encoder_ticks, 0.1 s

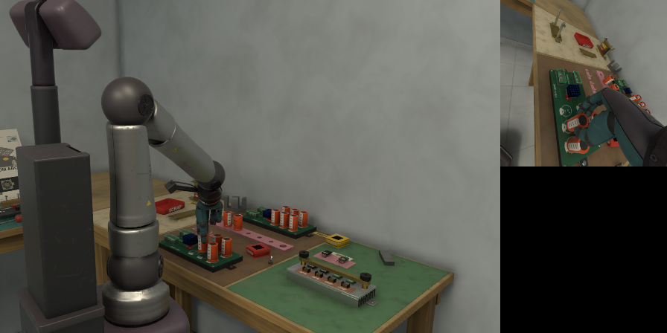R joints -52 -3 -31 128 41 31 -69, 358 200 78, -1 0 -100, 52 85 0, 22, tips 15 26 125, 24 63 126, 6 63 125, -10 43 56, -22 42 51. Torso joints 525. Base. Camera -333 -884 574, 60 77 -22, 79 -62 2
1453,2011,1697,3505,2518,2400,1264,22,15,26,125,24,63,126,6,63,125,-10,43,56,-22,42,51,525,0,0,2048

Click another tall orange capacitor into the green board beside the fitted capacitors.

1453,2014,1694,3508,2528,2397,1253,7,17,48,118,22,49,122,6,54,122,-11,43,56,-21,41,51,525,0,0,2048
